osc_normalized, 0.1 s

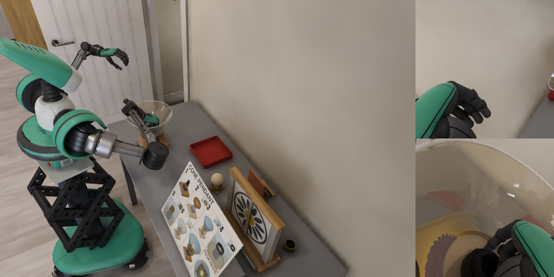R 434 -79 113, 0 2 -100, 98 -18 0, 33, tips 17 14 125, 15 78 125, 6 45 63, -10 43 56, -22 41 51. L 508 264 338, 37 -51 -77, -45 63 -63, 35, tips 15 -22 124, 21 -72 125, 4 -72 125, -12 -72 121, -28 -75 109. Base. Camera -212 -1158 1141, 53 53 -66, 72 -70 2

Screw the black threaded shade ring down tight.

[-0.001, 0.002, 0.002, -0.001, 0.002, -0.127, 0.31, 0.000, -0.015, 0.001, 0.000, 0.017, 0.000, 0.000, 0.000, 0.000, 0.000, 0.000, 0.000, 0.000, 0.000, 0.000, 0.000, 0.000, 0.000, 0.000, 0.000, 0.000, 0.28, 0.000, 0.000, 0.000, 0.000, 0.000, 0.000, 0.000, 0.000, 0.000, 0.000, 0.000, 0.000, 0.000, 0.000, 0.000, 0.000, 0.000, 0.000]
